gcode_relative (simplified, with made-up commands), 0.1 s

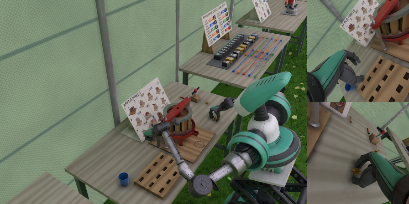R 485 -303 2, 0 0 -100, 92 -38 0, 36, tips 15 20 124, 23 71 125, 6 71 124, -10 40 65, -21 39 59. L 558 335 218, 0 0 -100, -91 42 0, 42, tips 15 -18 124, 24 -75 125, 6 -75 125, -10 -40 66, -21 -39 60. Base. Camera -153 1269 1309, 50 -65 -57, -81 -58 -4

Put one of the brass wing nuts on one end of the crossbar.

T1 G91 G1 X0.0 Y0.0 Z0.0 A0.0 B0.0 C0.0 S18.9
T1 M100 (ring) 0.0 0.0 -1.3
T1 M100 (little) 0.9 0.5 -1.9
T2 G91 G1 X0.0 Y0.0 Z0.0 A0.0 B0.0 C0.0 S41.4
